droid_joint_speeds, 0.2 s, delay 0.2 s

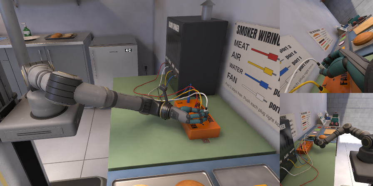R joints 61 79 61 98 -3 -72 30, 649 -203 96, 100 -1 -1, -1 -100 1, 8, tips 12 27 105, 20 47 105, 5 47 105. Torso joints 538. Base. Camera 378 -700 456, 9 88 -46, 99 -11 -3

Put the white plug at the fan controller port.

[-0.02, 0.04, -0.04, -0.03, -0.04, -0.01, 0.04, 1.00, 0.000, 0.000, 0.000, 0.000, 0.000, 0.000, 0.000, 0.000, 0.000, 0.000, 0.000, 0.000, 0.00]
